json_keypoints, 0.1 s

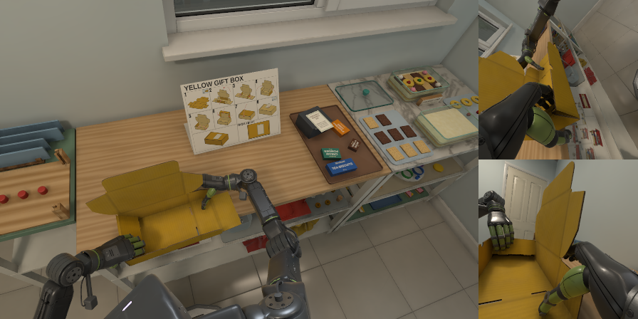R 520 -127 49, -16 76 -63, 49 61 62, 96, tips 18 -11 122, 21 99 126, 4 106 125, -12 107 122, -28 105 102. L 375 117 45, 23 -3 -97, -20 98 -8, 63, tips 15 -12 124, 21 -90 125, 4 -90 125, -13 -85 121, -27 -80 109. Base. Camera 41 -79 980, 53 -24 -82, -32 -95 7
{"right": {"points": [539.4, -218.7, 123.9, 491.7, -162.8, 12.7, 548.8, -91.7, 84.4], "thumb": [17.8, -10.9, 122.0], "index": [21.1, 99.4, 126.1], "middle": [4.1, 106.3, 125.3], "ring": [-12.0, 107.1, 121.5], "little": [-27.6, 104.9, 101.8]}, "left": {"points": [347.1, 121.2, 161.2, 366.9, 157.8, 41.2, 383.3, 76.5, 48.0], "thumb": [15.2, -12.2, 124.5], "index": [21.2, -90.4, 125.1], "middle": [4.1, -90.4, 125.3], "ring": [-12.6, -85.4, 121.4], "little": [-27.3, -80.4, 109.3]}, "base": [0.0, 0.0, 0.000]}

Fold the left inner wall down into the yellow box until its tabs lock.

{"right": {"points": [535.9, -217.4, 111.8, 489.5, -159.1, 1.2, 546.1, -89.7, 75.0], "thumb": [8.0, -14.8, 120.3], "index": [21.1, 98.4, 126.1], "middle": [4.1, 106.2, 125.1], "ring": [-12.2, 107.4, 121.2], "little": [-27.7, 105.1, 102.0]}, "left": {"points": [364.9, 122.1, 161.4, 378.4, 157.8, 40.9, 386.3, 79.2, 44.5], "thumb": [15.2, -16.2, 124.4], "index": [21.2, -89.6, 125.2], "middle": [4.0, -90.3, 125.4], "ring": [-12.6, -86.0, 121.5], "little": [-27.3, -76.4, 109.3]}, "base": [0.0, -0.1, 0.000]}
